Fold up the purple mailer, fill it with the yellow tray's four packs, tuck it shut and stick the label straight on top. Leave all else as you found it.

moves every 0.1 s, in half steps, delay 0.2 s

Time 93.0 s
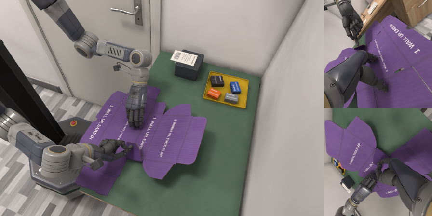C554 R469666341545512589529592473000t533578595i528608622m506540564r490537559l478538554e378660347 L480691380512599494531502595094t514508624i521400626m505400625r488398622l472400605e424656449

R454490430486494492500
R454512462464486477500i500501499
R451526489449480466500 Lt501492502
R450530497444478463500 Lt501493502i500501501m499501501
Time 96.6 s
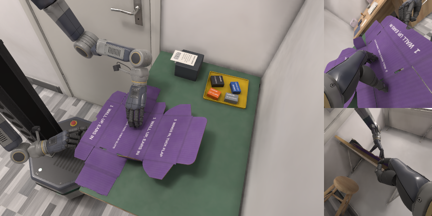C554 R424712362579557521555418515000t533578595i529610621m506540564r490537559l478538554e328654380 L480691380512599494531502595095t514509624i521398625m504400625r488398622l472400605e424656449

R512450498499492509500
R512446491498492511500i500501500
R517446487496490512500 Lt501497501
R525448482496488512500i500505498
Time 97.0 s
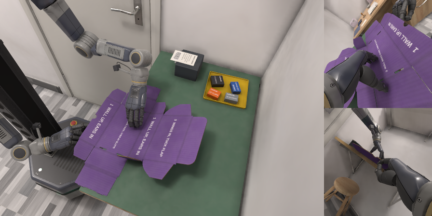C554 R428704361575562524559421518000t533578595i529606623m506540564r490537559l478538554e326653380 L480690380513599494531502595095t514509624i521398625m504400625r488398622l472400605e424656449

R535454478496488512500i500506498
R541462478494488513500i500507498
R547472476495490515500 Lt501496501
R552482474494490517500i499509497
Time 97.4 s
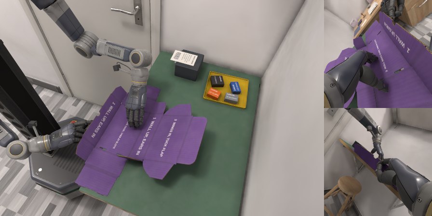C554 R433694358566570528564428527000t533578595i529602624m506540564r490537559l478538554e325654376 L480691380513599494531502595095t514509624i520398625m504400625r488398622l472400605e424656449

R556492473491488521500i499510497
R556502473489490523500i498510496
R552516474486496526500i498510496 Lt501497501
R537522480488500524500i497509496
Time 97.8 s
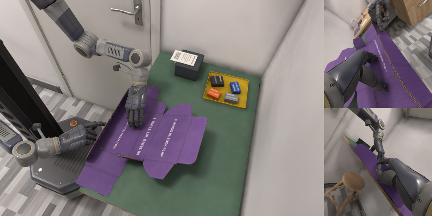C554 R443690353554579529570439538000t533578595i530607622m506540564r490537559l478538554e333660366 L480690380513599494531502595095t514509624i520398625m504400625r488398622l472400605e424656449

R515518490
R491508505501506497500i496503499
R465492520512510481500i495502499 Lt501496501
R443488524517512470500i496500500
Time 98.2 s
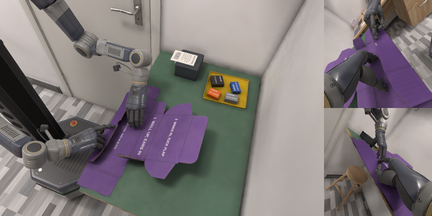C554 R448692350545586525575449543000t533578595i531617618m506540564r490537559l478538554e342662360 L480691380513599494530502595095t514509624i520398625m503400625r488398622l472400605e424656449

R432502519515514471500i498496502
R430516507511514479500
R431526487509514484500i500495502 Lt501497501
R440528465506510487500i501496502
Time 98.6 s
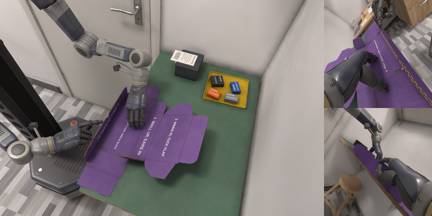C554 R436690354563572528566431530000t533578595i527616619m506540564r490537559l478538554e329657370 L480691380513599494530501595095t514509624i520398625m503400625r488398622l472400605e424656449

R450528446504506492500i502496501 Li501500500
R467522451503504497500
R486510475 Lt501496501
hold
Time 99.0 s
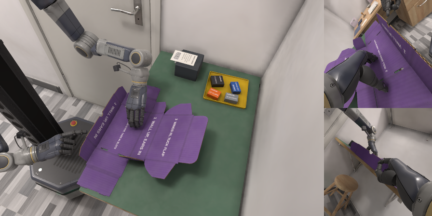C554 R423695345571566526561424523000t533578595i528610621m506540564r490537559l478538554e326654376 L480691380513599494530502595095t514509624i520398625m503400625r488398622l472400605e424656449

hold
R499508458495486508500 Lt501497501
R501514416491474516500
R513506410494474517500
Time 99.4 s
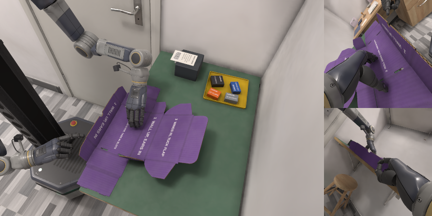C554 R422696343570566527562425524000t533578595i529610621m506540564r490537559l478538554e328655376 L480691380513599494530501595095t514509624i520398625m503400625r488398622l472400605e424656449

R526496426496478512500
R541484450496480508500
R553476471499482503500
R560474490498482501500i500499501
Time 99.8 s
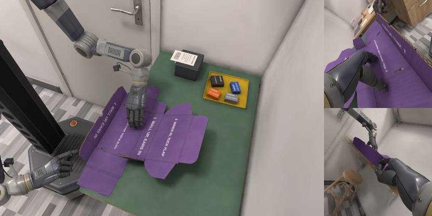C554 R425697326558573535563432538000t533578595i529610621m506540564r490537559l478538554e346663362 L480691380513599494530502595095t514509624i520398625m503400625r488398622l472400605e424656449

R562474507499478503500
R558474523496476506500
R550474537489474511500i500504499
R538472544477472519500i500505498
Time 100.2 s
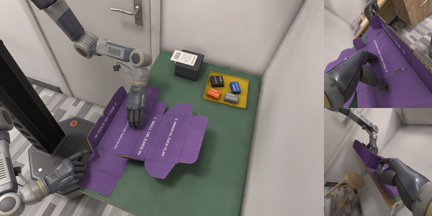C554 R437691325550575543557434549000t533578595i529606623m506540564r490537559l478538554e360664352 L480691380513599494530502595095t514509624i520398625m503400625r488398622l472400605e424656449

R524470547467472527500i500505498
R512474544463472531500i500504498
R505482537462474529500
R502490523474484516500
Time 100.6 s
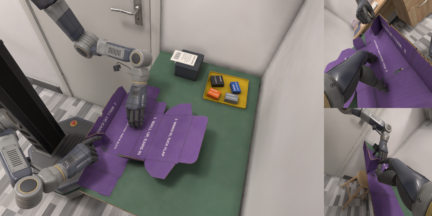C554 R443685334528589536553455571000t533578595i528610621m506540564r490537559l478538554e367663348 L480691380513599494530502595095t514509624i520398625m503400625r488398622l472400605e424656449

R503496507493496503500i501501500
R503506490517510489500
R505514473537522478500i501500500
R500520453540528470500i501499501
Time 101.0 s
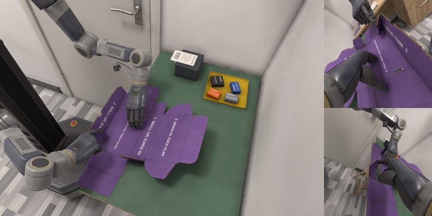C554 R444684337517595525550469581000t533578595i528612620m506540564r490537559l478538554e370662347 L480691380513599494530502595095t514509624i520398625m503400625r488398622l472400605e424656449

R492522439536532470500i501498501
R476524426527534475500i500498501
R459526419518538478500
R447532445513544478500
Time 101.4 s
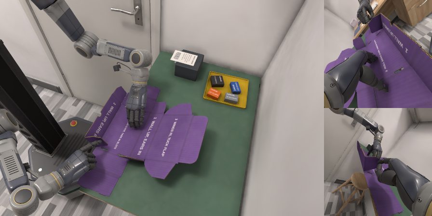C554 R443687327543579544555438556000t533578595i530611621m506540564r490537559l478538554e367663348 L480691380513599494530502595095t514509624i520398625m503400625r488398622l472400605e424656449

R442540481512548474500
R441544501513548472500
R443546507514546474500
R453556507509540479500
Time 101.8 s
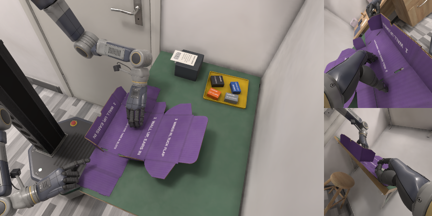C554 R432694317570564532557423529000t533578595i529610622m506540564r490537559l478538554e357664354 L480691380513599494530502595095t514509624i520398625m503400625r488398622l472400605e424656449

R470566505507528485500
R492566501503514490500
R513554495
R529530491500500500500
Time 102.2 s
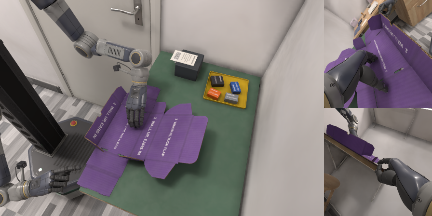C554 R424707317585550516549414509000t533578595i529610622m506540564r490537559l478538554e347663362 L480691380513599494530502595095t514509624i520398625m503400625r488398622l472400605e424656449

R536504487
R527480488499496503500
R515462494500494504500
R510452503498490507500i500501500
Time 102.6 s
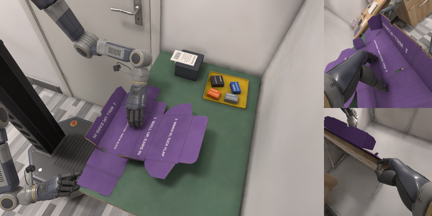C554 R430711315585550516549413509000t533578595i529610622m506540564r490537559l478538554e354664357 L480691380513599494530502595095t514509624i520398625m503400625r488398622l472400605e424656449

R512446510498486507500i500501499
R517450523499482509500i500500499
R525456533497478510500
R534462539494468513500i500502499
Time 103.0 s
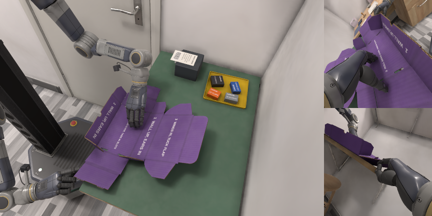C554 R432701316581554522552416514000t533578595i529609622m506540564r490537559l478538554e351664359 L480691380513599494530502595095t514509624i520398625m503400625r488398622l472400605e424656449

R539464537493460515500i500502499
R541468536489454517500
R541472534486454520500i501502499
R533480537486468520500
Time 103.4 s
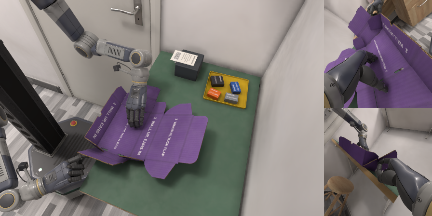C554 R438693324567563539554422532000t533578595i528608622m506540564r490537559l478538554e353664357 L480691380513599494530502595095t514509624i520398625m503400625r488398622l472400605e424656449

R521488533487486516500
R499504503500506500500i501502500
R479520472513522482500
R466532460515538477500i501503499
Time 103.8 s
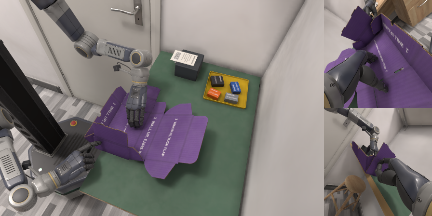C554 R443689331551574544555433549000t533578595i528607622m506540564r490537559l478538554e360664352 L480691380513599494530502595095t514509624i520398625m504400625r488398622l472400605e424656449

R457536465513546478500i501502499
R446530475508544482500
R441518484506534487500i500500501
R451484506499512498500i500499501
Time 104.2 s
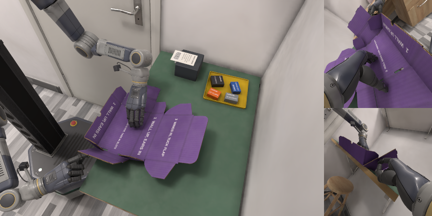C554 R435695323573559534554420525000t533578595i529611621m506540564r490537559l478538554e353664357 L480691380513599494530502595095t514509624i520398625m503400625r488398622l472400605e424656449

R469450526493488509500i499498501
R504422535488470519500
R538408533484460525500
R554402531482458526500
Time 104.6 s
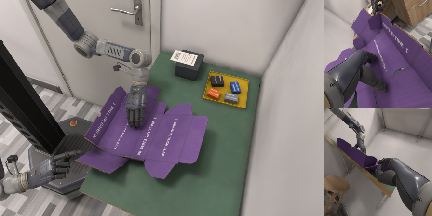C554 R426689325573561530556421526000t533578595i529610622m506540564r490537559l478538554e342662364 L480691380513599494530502595095t514509624i520398625m503400625r488398622l472400605e424656449

R556402530483458528500
R554402531483458528500
R549408529484462525500
R530444517491478516500
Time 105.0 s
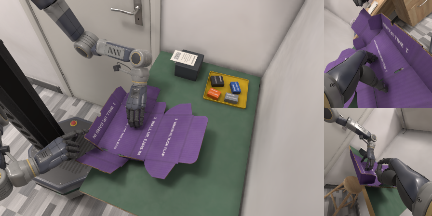C554 R436668332547579540557438554000t533578595i528610622m506540564r490537559l478538554e354664356 L480691380513599494530502595095t514509624i520398625m503400625r488398622l472400605e424656449

R511482507
hold
R500500500
hold
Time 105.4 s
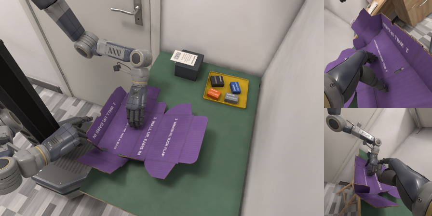C554 R441658336534585540555447565000t533578595i528610622m506540564r490537559l478538554e370662348 L480691380513599494531502595095t514509624i520398625m504400625r488398622l472400605e424656449

Rt500494508i499499500m500499504
Rt497472524i497498501m500500523r500497512l501497505
Rt491443530i494497502m499526552r499509544l502497526
Rt487429521i494496503m498559554r497545560l498520549
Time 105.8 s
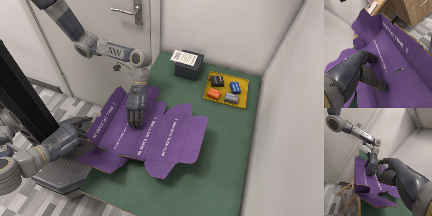C554 R441658335534585541555447565000t533574600i528609622m506539567r490537560l478538554e370662348 L480691380513599494530502595095t514509624i520398625m503400625r488398622l472400605e424656449

Rt486440506i496497502m499557533r498570545l493560543
Rt490464497i498499501m500535508r499559516l493566519
Rt495483496m500518499r500528499l498541498
Rr500509498l499516494
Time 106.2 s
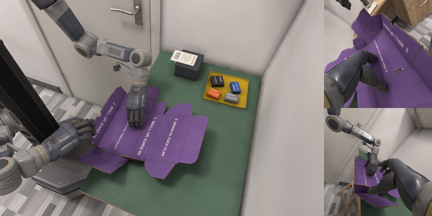C554 R441658335534585541555447565086t518498626i521606624m504594626r488590624l474575610e370662348 L480691380513599494530502595095t514509624i520398625m503400625r488398622l472400605e424656449

Rl500506497
Rl500504498 L500500500500500500500
hold
L500504500
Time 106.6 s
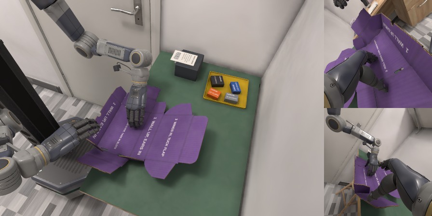C554 R441658335534585541555447565096t515488623i521606624m504606625r488607622l472603603e370662348 L480690380513599494530502595095t514509624i520398625m503400625r488398622l472400605e424656449

hold
hold
L498498501
hold
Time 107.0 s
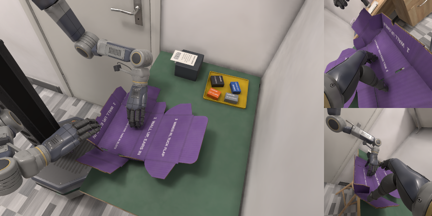C554 R441658335534585541555447565096t515487623i521606624m504607625r488607622l472604602e370662348 L481690380513599494530502595094t515508624i521398625m504399626r488398622l472400605e424656449

hold
hold
R511506511492500507500t500503501i500495501m500497500r500498500l500498501
R525512521487502516500t500511501i500485501m500489500r500489500l500492504 Lt500499500m500499500l500499499
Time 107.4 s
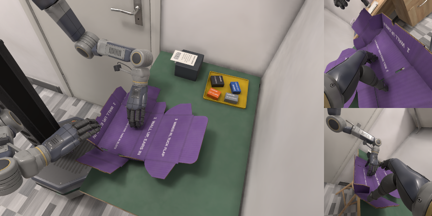C554 R441658335534585541555447565096t515487623i521606624m504607625r488607622l472604602e370662348 L481690380513599494530502595094t515507625i521398625m504400626r488398622l472400605e424656449

R533514524485504518500t500511501i500485501m500488500r500488500l500492504 Lt500501500m500498500r500499500l500498499
R533516524485504516500t500512500i500488500m500488500r500489500 Lt500502500i500499500m500498500r500498500
R533516524485506516500t500512500i500488500m500488500r500489500l500494503 Lt500502500m500498500
R530514523484506519500t500513500i500488500m500488500r500489500l500487503 Lt500502500
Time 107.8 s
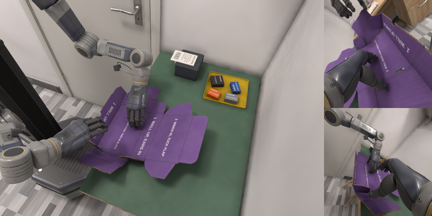C554 R447661339525591532561459568079t515498624i521590625m504595625r488595622l472597606e372662348 L481690380513599494530502595094t515507624i521398625m504398626r488398622l472400605e424656449

R530514523484504519500t500513500i500490500m500488500r500489500l501483502
R532514522485504516500t500510500i500495500m500490500r500489500 Lt500502500
R533514524485504516500t500503500i500497500m500495500r500495500l500496500 Lt501500500
R531516525485504516500t500502500m500497500r500496500l500499500
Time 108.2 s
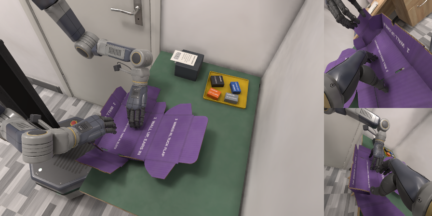C554 R454665343512597520568477570049t515514624i521577625m504580625r488582622l473580609e376660347 L481690380513599494530502595096t515510624i521397625m504397626r487397622l472398604e424656449

R530516523485504516500i500498500m500499500
R529516521487504516500t500510498i500494499m500497499l500499500
R518528515491502510500t500502500i500499500m500499500
R507540508497502503500i500502500
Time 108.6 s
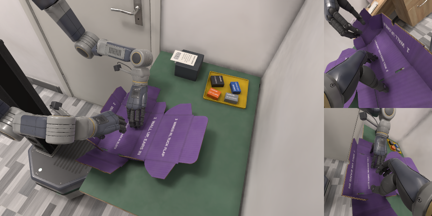C554 R460669348499600509572494569042t515517624i521574625m504576625r488576622l473578609e382658347 L481690380513599494530502595096t515510624i521397625m504397626r487397622l472398604e424656449

R500544504
R500544504 Lt500499500
R501544504t500499500
R501544504
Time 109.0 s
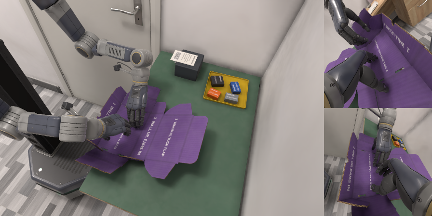C554 R462677350496600506573499568040t515519624i521575625m504575625r488576622l473578609e382658348 L481690380513599494530502595096t515510624i521397625m504397626r487397622l472398604e424656449

R501542504
R501538504
R499532503
R498524501 Lt499501500
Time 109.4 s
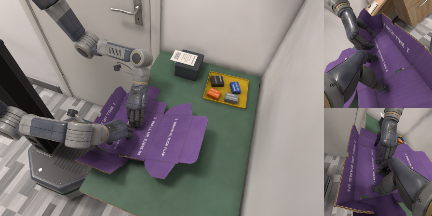C554 R463687350496600506573498568041t515519624i521575625m504575625r488576622l473578609e379659349 L481690380513599494530502595096t515509624i521397625m504397626r487397622l472398604e424656449

R498522501
R496530500m500501500 L498500501
R496532500 L494494502503500503500
L492482507503496503500
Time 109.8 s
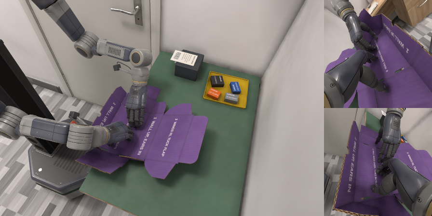C554 R463690351497600506573498568042t516517624i521575625m504574625r488576622l473578609e378660349 L480690380513599494530502595096t515510624i521397625m504397626r487397622l472398604e424656449

Rt499503501i500499500m499500501 L498456522499480503500t500499500
Rt499508500i500496500m499499501 L502436540497464503500
Rt500513499i500494499m500498500 L506428555494452502500
Rm500498500 L509432559494448502500
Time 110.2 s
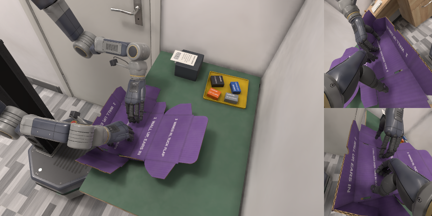C554 R464690351497600505573499568042t516517624i521574625m504574624r488576622l473578609e379659349 L479683384512599495520502598096t515509624i521397625m504397626r487397622l472398604e423657449

Rt500511499i500499500m500499500 L507458536497466503500
Rt499507499i500502500 L504486511
Rt499505500i500503501m500500501
Rt499504500
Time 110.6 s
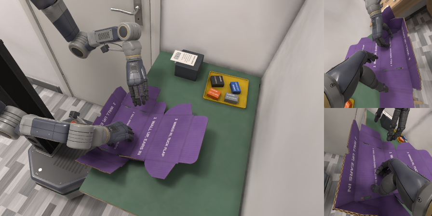C554 R463690350497600505573499568038t516518624i521570625m504574624r488576622l473578609e379660349 L480671394511599495491506599096t515509624i521397625m504397626r487397622l472398604e417659452

Rt499504500i500502500
Rt499503500
Ri500502500m500501501 L503502497
L504504494
Rt499507500i500499500
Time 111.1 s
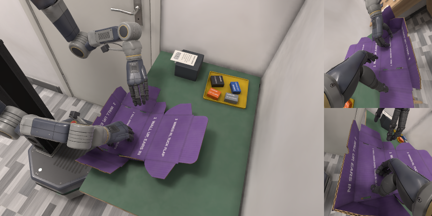C554 R464690351497600505573499568040t516517624i521573625m504573624r488576622l473578609e379660349 L480671394511599496491505599096t515509624i521397625m504397626r487397622l472398604e417659452

Rt499508500i500498500m500500501
Rt499509500
Rt499508500
Rt499507500m500500501 Lt502499501i500499500
Lt522486503i501494498m500495499r500498500
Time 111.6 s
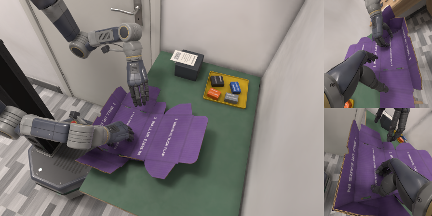C554 R464690351497600505573499568039t516518624i521571625m505573624r488576622l473578609e379660349 L481672393511599496491505599096t515509624i521397625m504397626r487397622l472398604e417659452

Lt551458494i503477488m500483497r499489497l498497498
Lt556430475i505463475m500465489r497475489l494490493
Lt529416457i505468475m500464484r496469483l491483487
Lt492429458i503479481m500471481r497477485l491484486
